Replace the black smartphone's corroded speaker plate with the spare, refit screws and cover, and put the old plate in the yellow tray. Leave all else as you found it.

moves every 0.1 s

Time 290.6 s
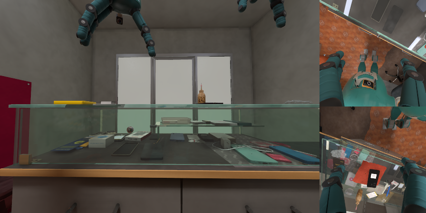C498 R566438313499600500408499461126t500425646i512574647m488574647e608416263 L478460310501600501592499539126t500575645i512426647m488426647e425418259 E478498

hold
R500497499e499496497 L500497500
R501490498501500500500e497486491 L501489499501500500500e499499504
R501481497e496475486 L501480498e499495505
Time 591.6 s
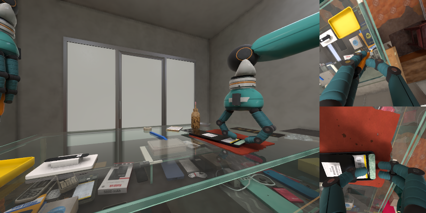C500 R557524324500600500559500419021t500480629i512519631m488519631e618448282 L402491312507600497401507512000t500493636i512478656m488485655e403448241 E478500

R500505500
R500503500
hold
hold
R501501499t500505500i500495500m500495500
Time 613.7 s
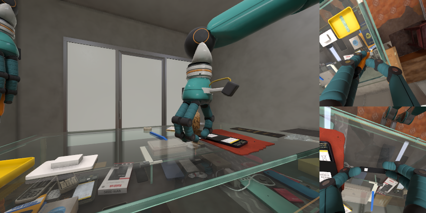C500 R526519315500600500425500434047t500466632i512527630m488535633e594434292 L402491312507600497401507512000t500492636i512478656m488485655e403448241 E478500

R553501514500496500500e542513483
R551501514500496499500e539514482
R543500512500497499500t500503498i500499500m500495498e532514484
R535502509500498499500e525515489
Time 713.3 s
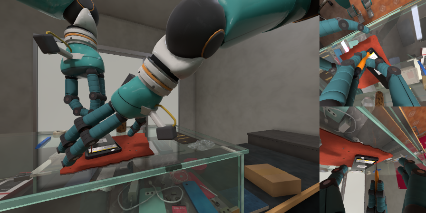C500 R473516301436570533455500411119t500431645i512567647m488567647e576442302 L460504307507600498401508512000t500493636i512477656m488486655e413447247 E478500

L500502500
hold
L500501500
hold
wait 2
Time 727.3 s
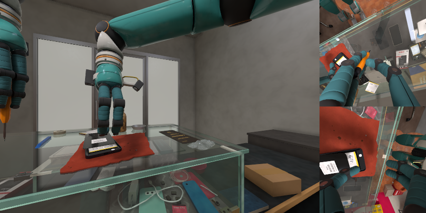C500 R471513304510597480556478420056t500463636i512536637m488536637e541444302 L422494301507600498401507512000t500492636i512477656m488486655e396446232 E478500

R498507502499492493500
R500509502500498498500
R501509502
R500506501501500500500
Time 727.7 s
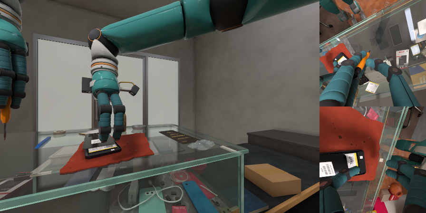C500 R471517305514597480559476423056t500463635i512536637m488536637e536447301 L422494301507600498401507512000t500492636i512477656m488486655e396446231 E478500

hold
L499500500
hold
R500501500
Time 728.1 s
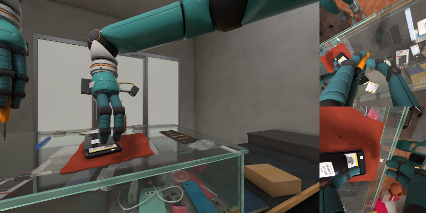C500 R471517305515597481559476423056t500463635i512536637m488536637e536448301 L422494301507600498401507512000t500493636i512477656m488486655e396446232 E478500

hold
hold
hold
R500503500
R500507501
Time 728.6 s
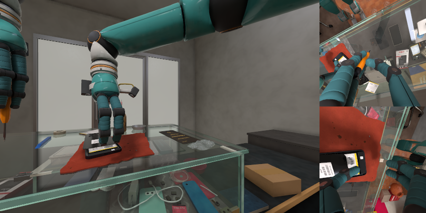C500 R471518305515597481559476423056t500463635i512536637m488536637e536448301 L422494301507600498401507512000t500493636i512477656m488486655e396446232 E478500

R500509501
R499508501
R499506500
R500505500
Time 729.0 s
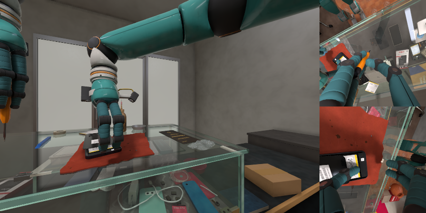C500 R471521305515597481559476423056t500463635i512536637m488536637e536450302 L422494301507600498401507512000t500492636i512477656m488486655e396446232 E478500

R501503500
R501502500
R501502499
hold
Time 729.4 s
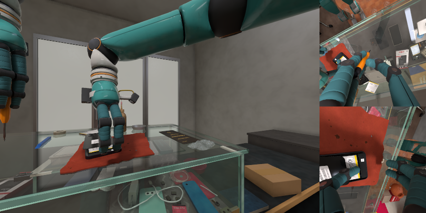C500 R471522305514597481559476422056t500463635i512536637m488536637e536450302 L422494301507600498401507512000t500493636i512477656m488486655e396446232 E478500

R501502498t500499501
R502502498
R502502497
hold
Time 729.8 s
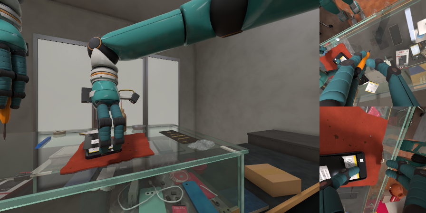C500 R471522304514597481559477422057t500462635i512536637m488536637e536450302 L422494301507600498401507512000t500493636i512477656m488486655e396446232 E478500

R502503498
R502503497
R502503497
Rt500500501
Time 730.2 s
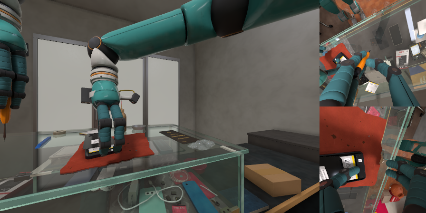C500 R472522304514597481559477422056t500463635i512536637m488536637e537450302 L422494301507600498401507512000t500492636i512477656m488486655e396446232 E478500

R501502499
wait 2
R501502499
hold
R501502499
hold
R501502499
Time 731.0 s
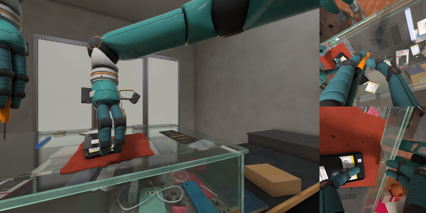C500 R472522303514597481559477422056t500463635i512536637m488536637e537450302 L422494301507600498401507512000t500493636i512477656m488486655e396446232 E478500

R502502498
hold
hold
hold
Re498498499
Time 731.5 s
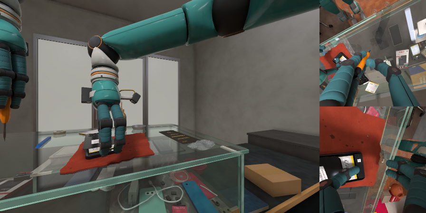C500 R472522303514597481559477422056t500462635i512536637m488536637e538450302 L422494301507600498401507512000t500493636i512477656m488486655e396446232 E478500

R501501500
R501501499
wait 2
R501500499
hold
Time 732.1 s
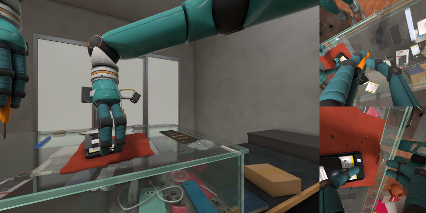C500 R473522303514597481559476423057t500462636i512536637m488536637e537449302 L422494301507600498401507512000t500492636i512477656m488486655e396446232 E478500

Rt500501500
hold
R501500499
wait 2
Rt500502500
R500500499t500503499
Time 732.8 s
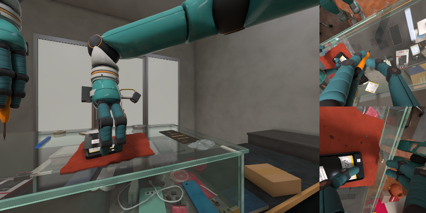C500 R473521303514597481559476423057t500461636i512536637m488536637e538448302 L422494301507600498401507512000t500493636i512477656m488486655e396446232 E478500

hold
hold
Rt500501500
Rt500499500
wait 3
R501501500
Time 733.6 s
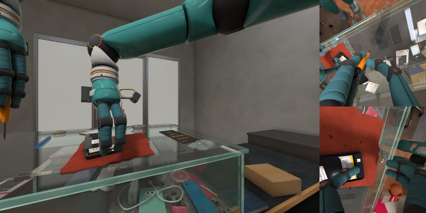C500 R473521302515597481559476423056t500463635i512536637m488536637e537448302 L422494301507600498401507512000t500492636i512477656m488486655e396446232 E478500

hold
R500501500
R500501500
R500501500
R500501500
hold
Rt500499501
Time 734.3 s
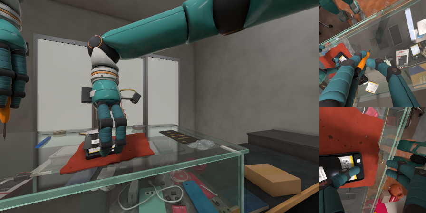C500 R473522302514597481559476423055t500463635i512536637m488536637e538449302 L422494301507600498401507512000t500493636i512477656m488486655e396446232 E478500

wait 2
R500498499500500500500
R501495498502500501500t500498501
R503495496505500504500t500499500
R505497494507500505500
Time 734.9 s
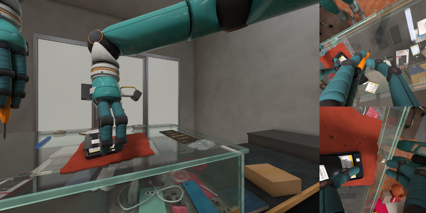C500 R473520302512598485559481422057t500462636i512536637m488536637e540446302 L422494301507600498401507512000t500492636i512477656m488486655e396446232 E478500

R504499495505500504500t500501500
Rt500501500
hold
hold
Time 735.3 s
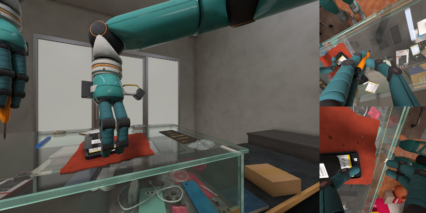C500 R474520301508599489560486421056t500463636i512536637m488536637e543444302 L422494301507600498401507512000t500493636i512477656m488486655e396446232 E478500

hold
hold
Rt500498503i500502503m500502503
R501501499
R501501498
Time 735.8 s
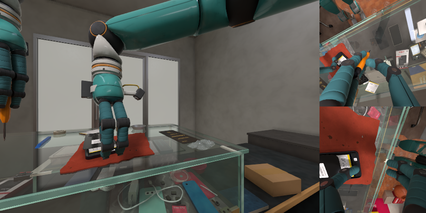C500 R474520300508599489560486421060t500461638i512538639m488538639e543444302 L422494301507600498401507512000t500493636i512477656m488486655e396446232 E478500

hold
R501500499
hold
hold
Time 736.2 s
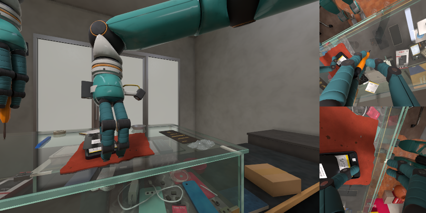C500 R475520300508599489560486421060t500461639i512538640m488538640e544444302 L422494301507600498401507512000t500492636i512477656m488486655e396446232 E478500

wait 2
R500502500
R500504501
R500504501
R499503500
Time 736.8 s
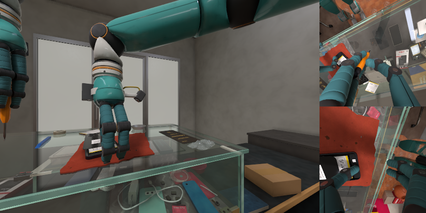C500 R475521300508599489560486421060t500461638i512538640m488538640e544445302 L422494301507600498401507512000t500493636i512477656m488486655e396446232 E478500

R499503499
R500504500t500499500
R500505500
R500506499
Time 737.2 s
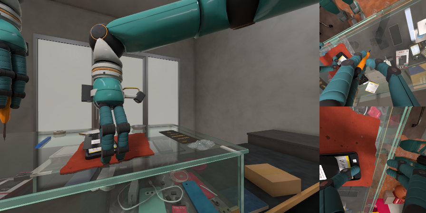C500 R474522300508599490560487421058t500463637i512538640m488538640e543445303 L422494301507600498401507512000t500493637i512477656m488486655e396446232 E478500

R501506499t500497501
R501507499
Rt500496502e497501499
hold
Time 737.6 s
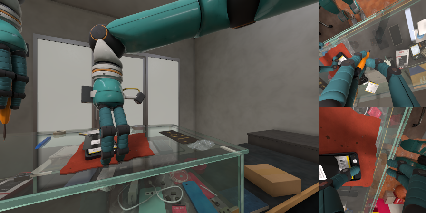C500 R474523300507599490560488421059t500462637i512538640m488538640e543445302 L422494301507600498401507512000t500493636i512477656m488486655e396446232 E478500

Rt500495503
Rt500495503
Rt500494503
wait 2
R500507500t500493503
hold
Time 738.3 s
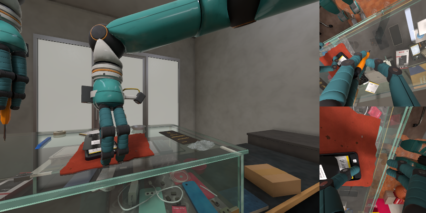C500 R474523301507599491560488421059t500462637i512538640m488538640e543445302 L422494301507600498401507512000t500493636i512477656m488486655e396446232 E478500

R500507501
R499507501t500492504
R499507501t500491504
R499507501
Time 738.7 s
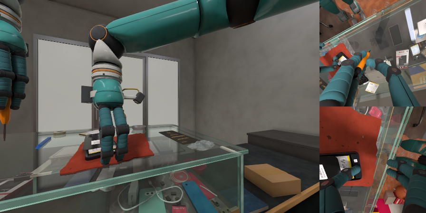C500 R474523301507599490560488421057t500464638i512538640m488538640e543445302 L422494301507600498401507512000t500493637i512477656m488486655e396446232 E478500

Rt500489503
R500508501t500488503
Rt500487502
hold
Rt500486502
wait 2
Rt500486502
R499507502
R498508503t500486502
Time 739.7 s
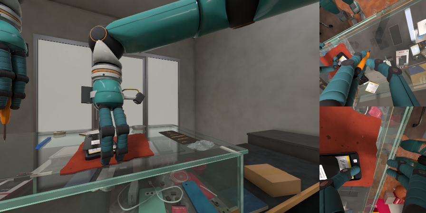C500 R474523301507599490560488421058t500463637i512538640m488538640e543445302 L422494301507600498401507512000t500492636i512477656m488486655e396446232 E478500

hold
hold
Rt500485503
Rt500484503
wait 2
R498507503
R498508504t500483503
